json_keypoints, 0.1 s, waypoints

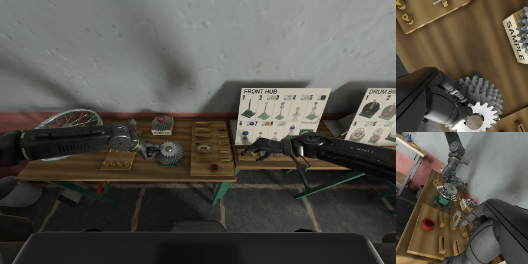R 392 -227 975, 0 42 -91, 34 85 40, 36, tips 13 6 104, 13 73 105, 5 37 63, -8 34 56, -18 33 50. L 442 170 954, 30 -82 -49, 9 -49 87, 0, tips 13 -33 104, 21 -42 105, 6 -43 105, -8 -35 47, -18 -35 42. Base. Head 0 52. Camera 128 -1 1476, 62 0 -79, 0 -100 0
{"right": {"points": [392.1, -277.2, 1084.0, 382.5, -250.6, 964.0, 401.9, -202.6, 986.4], "thumb": [12.7, 5.9, 104.5], "index": [12.9, 73.0, 105.2], "middle": [5.4, 36.7, 62.6], "ring": [-8.2, 34.0, 55.7], "little": [-18.1, 33.2, 50.2]}, "left": {"points": [405.9, 268.1, 1012.5, 442.5, 164.8, 962.6, 440.8, 174.5, 945.2], "thumb": [12.9, -32.7, 104.2], "index": [21.4, -41.9, 105.4], "middle": [6.1, -43.1, 105.2], "ring": [-8.1, -35.4, 47.0], "little": [-18.3, -34.9, 42.5]}, "base": [0.0, 0.0, 0.000], "head": [0.002, 0.906]}

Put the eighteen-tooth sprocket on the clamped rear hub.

{"right": {"points": [392.5, -277.9, 1084.2, 382.6, -250.7, 964.4, 402.2, -202.9, 986.9], "thumb": [12.8, 5.7, 104.5], "index": [13.1, 72.8, 105.4], "middle": [5.4, 36.7, 62.7], "little": [-17.9, 33.2, 48.8]}, "left": {"points": [405.8, 268.9, 1013.3, 442.6, 165.6, 963.6, 440.8, 175.2, 946.2], "thumb": [14.6, -47.6, 98.5], "index": [17.4, -33.8, 101.6], "middle": [4.9, -36.4, 101.7], "ring": [-8.3, -34.7, 47.5], "little": [-18.1, -34.9, 42.4]}, "base": [0.1, 0.5, 0.001], "head": [0.014, 0.904]}
